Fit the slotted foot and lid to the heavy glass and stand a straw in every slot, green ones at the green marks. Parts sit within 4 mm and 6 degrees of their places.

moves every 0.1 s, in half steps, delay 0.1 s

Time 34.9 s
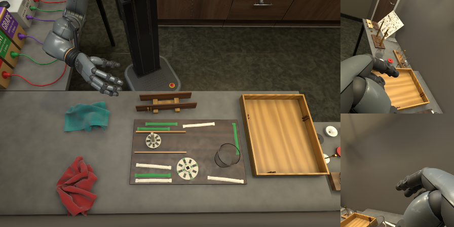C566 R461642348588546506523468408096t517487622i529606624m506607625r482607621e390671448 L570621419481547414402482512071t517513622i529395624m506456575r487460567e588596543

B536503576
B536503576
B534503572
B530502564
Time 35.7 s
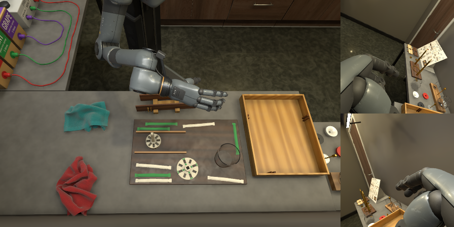C566 R536642337579547539556468424096t517487622i529606623m506607625r482607621e434670401 L609622444514547413405482474071t517513622i529395624m506456575r487460567e579596566

R494498500 L496498499 B504501507
R492498500 B501501494
B502501483
B504500472
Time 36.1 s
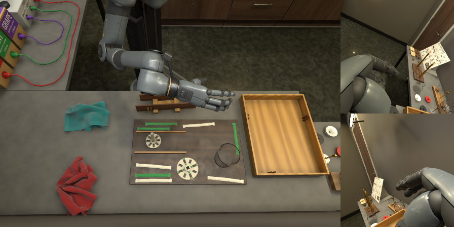C566 R538642336579547540557468425096t517487622i529606624m506607625r482607621e438670399 L610621444515547413405482473071t517513622i529395624m506456575r487460567e579596567

R500502497 L501500496 B507500461
L503502494 B508500452
B510500443
B511500436
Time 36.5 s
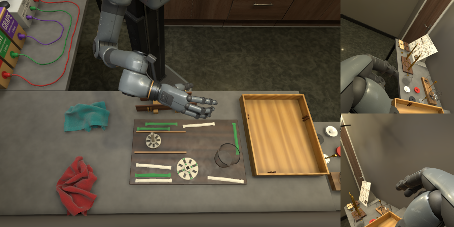C566 R523642329583547530548468418096t517487622i529606624m506607625r482607621e431670402 L608622427505547412403482485071t517513622i529395624m506456575r487460567e589595555

R497498500 L497498500 B512500428
R497500500 B512500423
L500500497 B513499419
R499500499 B514499416
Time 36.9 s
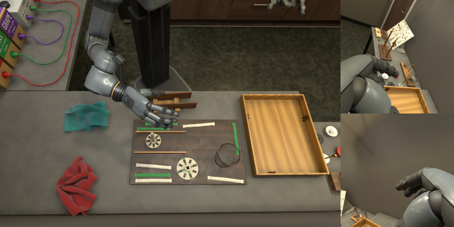C566 R495642321588547513530468410096t517487622i529606623m506607625r482607621e421670411 L598621400487547413402482505071t517513622i529395624m506456575r487460567e606595529

B514499414
B514499415
R499500501 B514499417
B513499422
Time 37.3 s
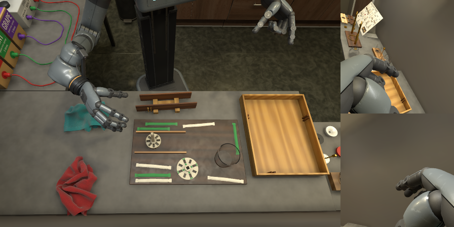C566 R460642319588547491508468406096t517487622i529606624m506607625r482607621e410670424 L579621370466547419406482528071t517513622i529395624m506456575r487460567e618594495

B512499426
B511499432
B510500441
L500500503 B509500450
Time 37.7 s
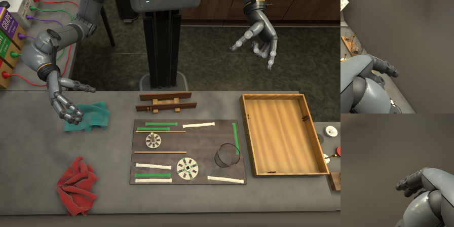C566 R431642324584547473488468406096t517487622i529606623m506607625r482607621e404670438 L558621350450547427414482547071t517513622i529395624m506456575r487460567e622594462

R503500500 B508500459
B506500468
R503498500 B504500479
L503498503 B502500490
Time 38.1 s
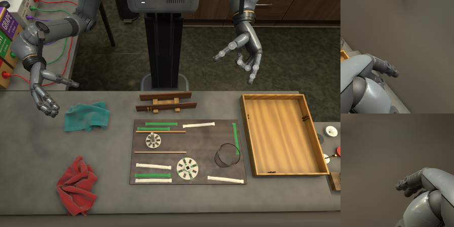C566 R416643329581546464477468408096t517487622i529606624m506607625r482607621e402670447 L545622340442547433420482557071t517513622i529395624m506456575r487460567e621595442

R503498500
L503500503
hold
R500500500
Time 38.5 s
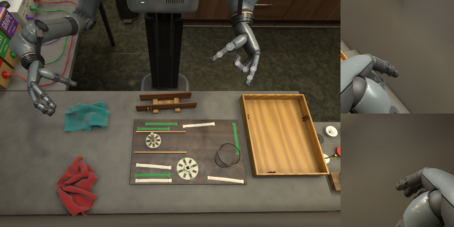C566 R415642330580547463476468408096t517487622i529606623m506607625r482607621e402670448 L544621340441547434420482558071t517513622i529395624m506456575r487460567e621595440

hold
hold
hold
hold
R500508500e500508500 L500508500e500508500
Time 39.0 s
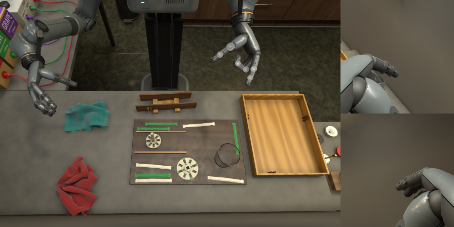C566 R415642330580547463476468408096t517487622i529606623m506607625r482607621e402670447 L544621340442547434420482558071t517513622i529395624m506456575r487460567e621595440

R500520500e500520500 L500520500e500520500
R500530500e500532500 L500530500e500532500
R500538500e500538500 L500538500e500538500
R500548500e503542503 L500548500e500542500
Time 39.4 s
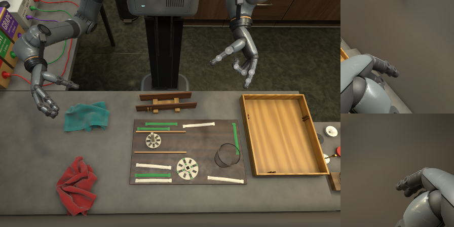C566 R415647330580547463476468408096t517487622i529606623m506607625r482607621e402674447 L544626340442547434420482558071t517513622i529395624m506456575r487460567e621599440

R500552500e503542503 L500552500e500540500
R500546500e501542501 L500546500e500540500
R500542500e500542500 L500542500e500542500
R500542500e500542500 L499540501e500542500
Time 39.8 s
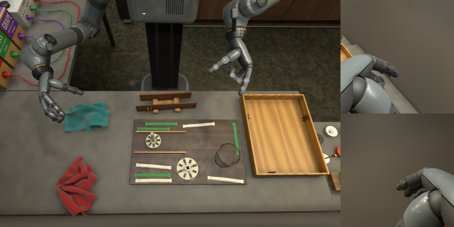C566 R415658330580546463476468408096t517487622i529606624m506607625r482607621e402683448 L544637340442547434420482558071t517513622i529395624m506456575r487460567e621608440

R500542500e500542500 L500542500e500542500
R500540500e500542500 L500540500e500542500
R500540500e500542500 L500540500e500540500
R500542500e500542500 L500542500e500542500
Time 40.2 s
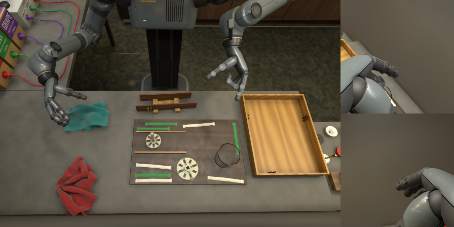C566 R415667330580546463476468408096t517487622i529606623m506607625r482607621e402692448 L544646340442547434420482558071t517513622i529395624m506456575r487460567e621617440

R500542500e500542500 L500542500e500542500
R500542500e500542500 L500540500e500542500
R500540500e500542500 L500540500e500542500
R500540500e500542500 L500540500e500542500
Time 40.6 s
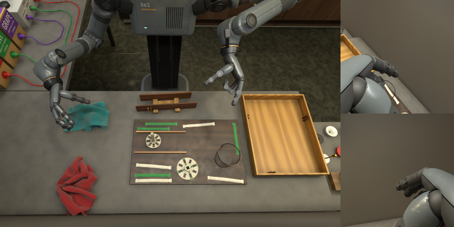C566 R415676330580546463476468408096t517487622i529606623m506607625r482607621e402701448 L544655340442547434420482558071t517513622i529395624m506456575r487460567e621626440

R500540500e499542499 L500540500e500542500
R500540500e500542500 L500540500e500542500
R500540500e500540500 L500540500e500542500
R500536500e497540500 L500536500e500540500
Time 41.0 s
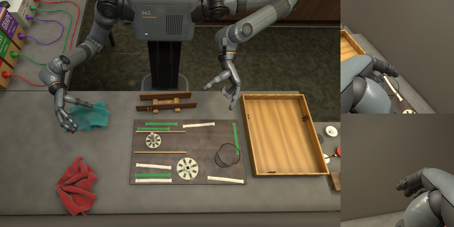C566 R415683330580546463476468408096t517487622i529606623m506607625r482607621e402710448 L544663340442547434420482558071t517513622i529395624m506456575r487460567e621635440

R500526500e494536497 L500526500e500538500
R499512501e497522497 L500512500e500524500
hold
hold
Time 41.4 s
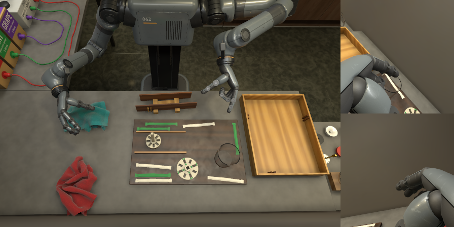C566 R415689330580547463476468408096t517487622i529606623m506607625r482607621e402717447 L544668339442547434420482558071t517513622i529395624m506456575r487460567e621642440

hold
hold
L500504500i500501501
L501508499499504499500t500494502i499511502
L503514494496510499500t500489502i498517502
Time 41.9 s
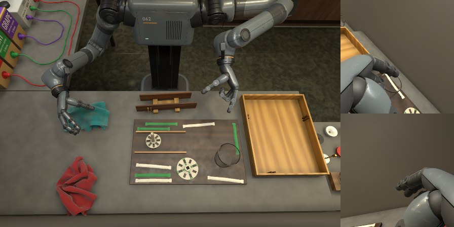C566 R415689330580547463476468408096t517487622i529606623m506607625r482607621e402717447 L544668340442547434420482558071t517513622i529395624m506456575r487460567e621642440

L504526487493516496500t500488501
L505538483490522493500t500488500i499510499
L507546479489528492500t500490499i499509499
L505550477487532490500t500488500i500503500
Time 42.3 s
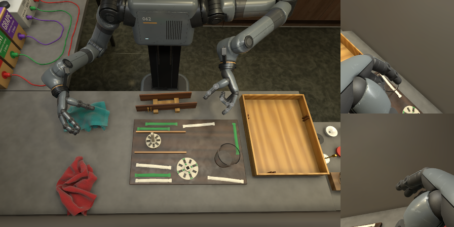C566 R415689330580547463476468408096t517487622i529606623m506607625r482607621e402717447 L545673337436546439427487567049t517500624i527412625m506456575r487460567e622647443

L502548475484532488500t500494500i500505500
L497544475483532486500t500494500
L491540475483532483500t500498500
R500500500 L488536478483530480500t500486499i499513498m500500498r500500498e499498469
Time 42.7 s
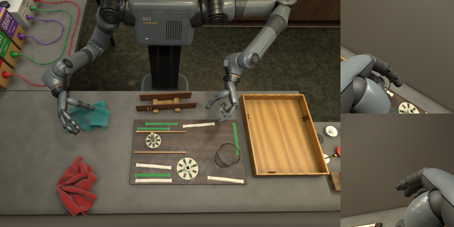C566 R415689330580547463476468408096t517487622i529606623m506607625r482607621e402717447 L545683332426546450444501583036t517490623i527419625m506456575r487460567e622648443

L484530476481526479500t500498500i500501500m500500499r500500499e501524467
L477524478481524479500t500492499i499508499m500500499r500500499e501540467
L471518481481524476500t500505501i501493501m500500501r500500501e501540467
Re501496501 L467512482481522473500e498534468
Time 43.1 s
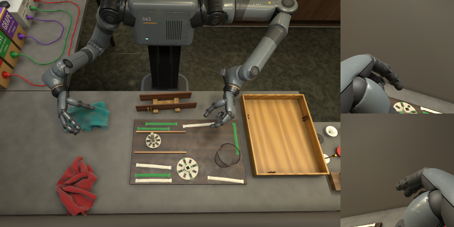C566 R415689330580547463476468408096t517487622i529606623m506607625r482607621e402718447 L541690328424550459464520591027t517483623i526425624m506456574r487460566e622651436

R500500500 L463506484480518472500
L459502485480516472500t500502500i500498500e494530463
L455496487478514471500
L453492488478512471500
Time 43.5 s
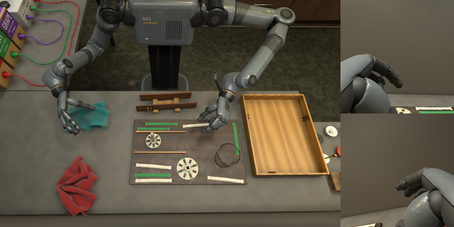C566 R415689330580547463476468408096t517487622i529606623m506607625r482607621e402717447 L533692324430559461483540590032t517487624i527420625m506456575r487460567e621658429

L449488492478512471500
L448484494480510469500
L445482494480508469500
L443482495480508469500
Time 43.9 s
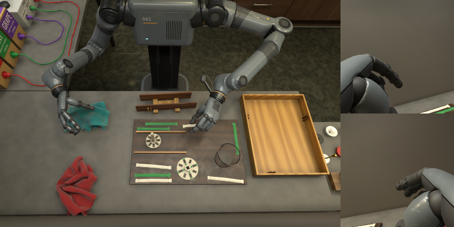C566 R415689330580547463476468408096t517487622i529606624m506607625r482607621e402717447 L524690322438566457499554584033t517487624i527420625m506456575r487460567e619663420

L443482498480508469500
L443482498480510466500
L443482501481510468500
L445484502481510468500
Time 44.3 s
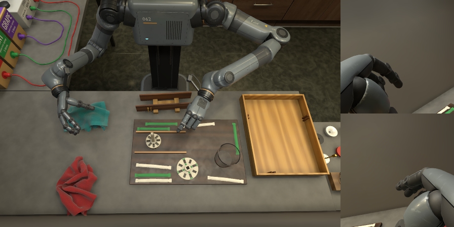C566 R415689330580547463476468408096t517487622i529606623m506607625r482607621e402717447 L511686321454572449521565573033t517487624i527420625m506456575r487460567e615665410

L445486502482510466500
L448488502485510466500
L449492504487512468500
L451496505488514466500
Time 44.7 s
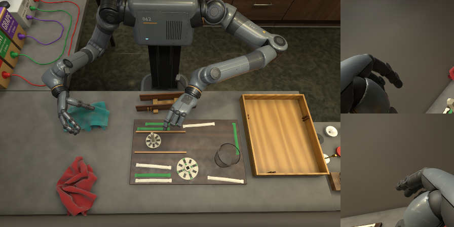C566 R415689330580547463476468408096t517487622i529606624m506607625r482607621e402717447 L500683321468575442542566562033t517487624i527420625m506456575r487460567e609665398

L455500506490516468500
L459504505492518468500
L465510505494518466500e472456462
L466514506497520466500e473456465
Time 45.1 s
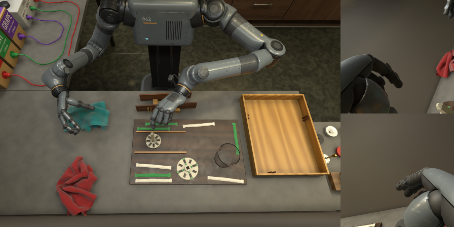C566 R415689330580547463476468408096t517487622i529606623m506607625r482607621e402717447 L491683322479576439562559552033t517487624i527420625m506456575r487460567e602661389

L472518506501520467500
L475522506502520469500
L480522506504520473500
Re500500500 L485520505505518477500e478466482
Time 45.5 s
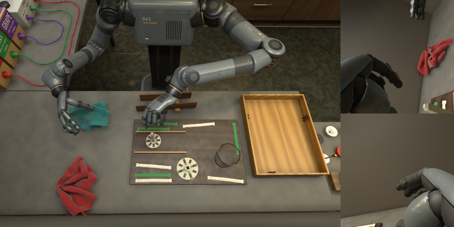C566 R415689330580547463476468408096t517487622i529606624m506607625r482607621e402717447 L484688323491579440583540539033t517487624i527420625m506456575r487460567e596653382

L490516502504512484500e484468488
L494510503501508490500e490474493
L499506501e494482497
Le500496500
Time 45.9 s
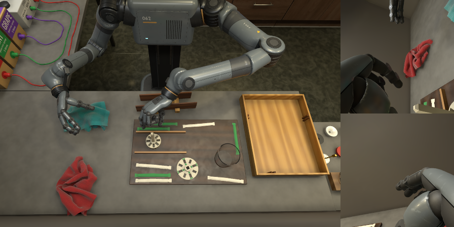C566 R415689330580546463476468408096t517487622i529606623m506607625r482607621e402717448 L482691324495581442591528531033t517487624i527420625m506456575r487460567e593646379

L500498500501500499500
hold
L500500500500500500500
L500500500t500497500i500503500
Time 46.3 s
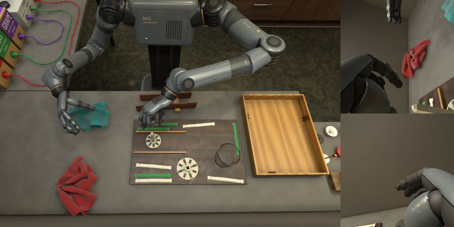C566 R415689330580547463476468408096t517487622i529606623m506607625r482607621e402717448 L482692324496582442591526531033t517487624i527420625m506456575r487460567e592645379

L500508497t500495500i500505500
L498520493t500495500e493494496
L497534486500502500500t500496500i500505500e490494493
L497542480t500496500i500505500e489492492
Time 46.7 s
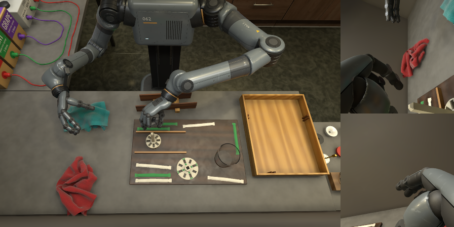C566 R415689330580547463476468408096t517487622i529606623m506607625r482607621e402717447 L482695323496582442591527531026t517483624i526424625m506456575r487460567e592645378

L497540480500502500500t500496500i500505500e483490489
L498534482t500496500i500505500e484488490
L497522489t500495500i500505500e486490492
L500512494t500495500i500505500e493492496
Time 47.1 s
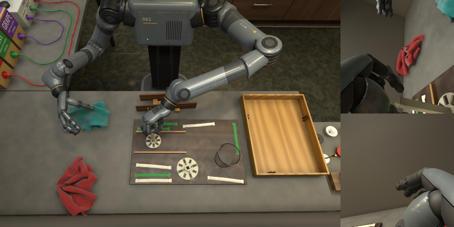C566 R415689330580547463476468408096t517487622i529606623m506607625r482607621e402717447 L481703319495582442592526530019t517479624i526430625m506456575r487460567e588644376

L500504497t500495500i500505500
Lt500495500i500505500
Lt500495500i500505500
Lt500495500i500505500
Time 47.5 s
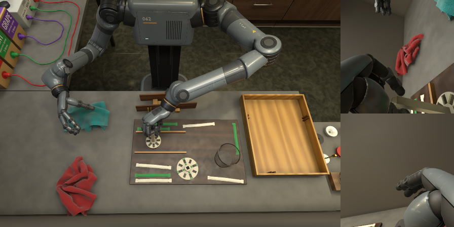C566 R415689330580547463476468408096t517487622i529606623m506607625r482607621e402717447 L481704318495582442592526530010t517473624i525436625m506456575r487460567e587643376

Lt500495500i500505500
Lt500495500i500505500
Lt500494500i500505500
Lt500496500i500506500
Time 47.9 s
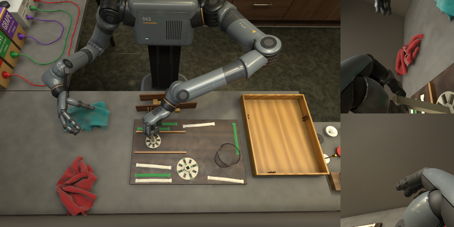C566 R415689330580547463476468408096t517487622i529606623m506607625r482607621e402717447 L481704318495582442592526530002t517468624i524442625m506456575r487460567e587643376

Lt500496498i500504498
Lt501490496i499510495m500500498r500500498
Lt502484494i499514493m500500497r500500497
Lt502483495i499515494
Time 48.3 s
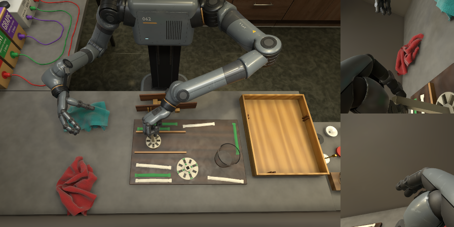C566 R415689330580546463476468408096t517487622i529606623m506607625r482607621e402717447 L481704318495582442592526530000t516466623i524444624m506456574r487460566e587643376

Lt503484495i499514494m500500497r500500497
Lm500500497r500500497
Lm500500497r500500497
L500494500t504485495m500500497r500500497
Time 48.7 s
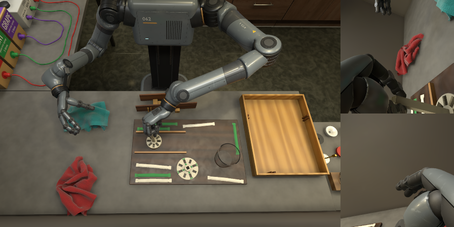C566 R415689330580547463476468408096t517487622i529606623m506607625r482607621e402717447 L481704318495582442592526530000t515465623i524444624m506456570r487460562e587643376

L501486501
L504472499500498500500m500500497r500500497
L508462494503496500500
L520452488504490499500t505485495m500500497r500499498
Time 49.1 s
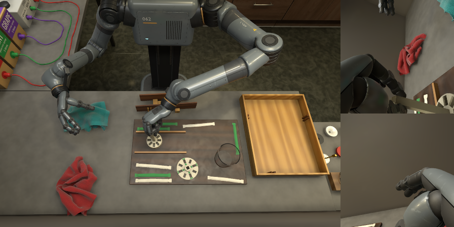C566 R415689330580547463476468408096t517487622i529606623m506607625r482607621e402717447 L482701318495582442592526530000t515465623i524444624m506456567r487460560e588641376

L531446483507482498500
L541444475508472497500
L550448471508468497500m500499498r500499499
L553452471508464497500
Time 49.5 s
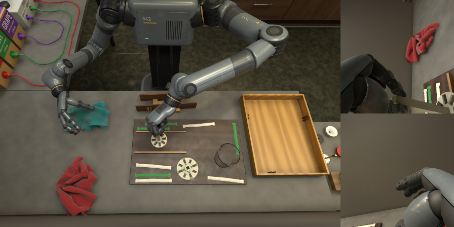C566 R415689330580546463476468408096t517487622i529606623m506607625r482607621e402717447 L489689314506585447586523546000t516465623i524444624m506456565r487459558e589634378

L553456471508462497500
L553460474506462497500r500499499
L551464477504464496500
L549466478503462497500
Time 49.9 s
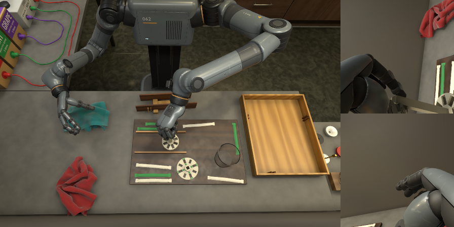C566 R415689330580546463476468408096t517487622i529606623m506607625r482607621e402717447 L501680308521587455571518568000t516465623i524444624m506455563r487458556e590629381

L549470481503462497500
L548472482501462496500
L548476482500462497500
L546480484500462497500
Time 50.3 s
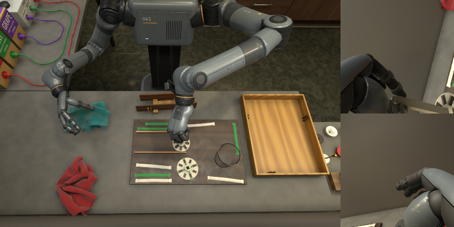C566 R415689330580547463476468408096t517487622i529606623m506607625r482607621e402717447 L512674304534587465549516586000t516465623i524444624m506455563r486458556e589625381

L548482485499462496500
L546482486499462496500
L546484486497462497500
L548488488497462497500
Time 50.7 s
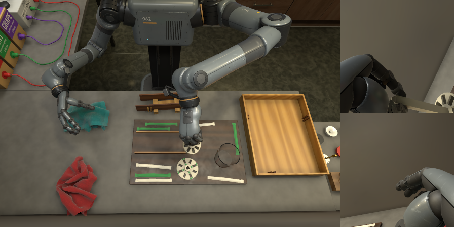C566 R415689330580547463476468408096t517487622i529606623m506607625r482607621e402717447 L523670301544586475523516596000t516465623i524444624m506455563r486458556e586623380

L548490488496462496500
L549492489496462496500
L548494491496464496500
L551498491496464496500
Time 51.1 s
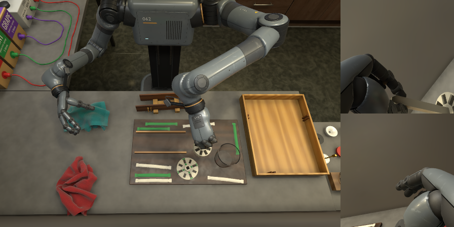C566 R415689330580547463476468408096t517487622i529606623m506607625r482607621e402717447 L534668299551585486496519598000t516465623i524444624m506455563r486458556e583622379

L552498492496462496500
L554502493496462496500
L558506495496462496500
L561510495494464494500
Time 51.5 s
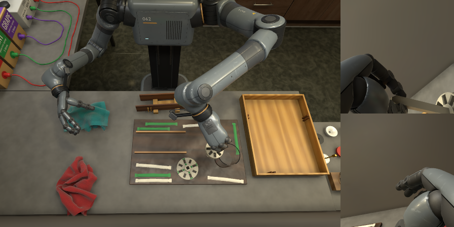C566 R415689330580547463476468408096t517487622i529606623m506607625r482607621e402717447 L545668297556583498470522593000t516465623i524444624m506455563r486458556e581622377

L562514496494464494500
L558516498494468497500
L551516499494472497500
L541512501496480496500
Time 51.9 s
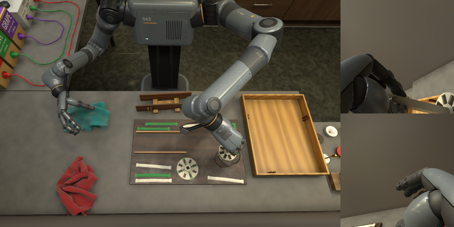C566 R415689330580547463476468408096t517487622i529606623m506607625r482607621e402717447 L558671297557582509448527581000t516465623i524444624m506455563r486458556e580624376

L524508501497488497500
L513504501499494499500
hold
hold
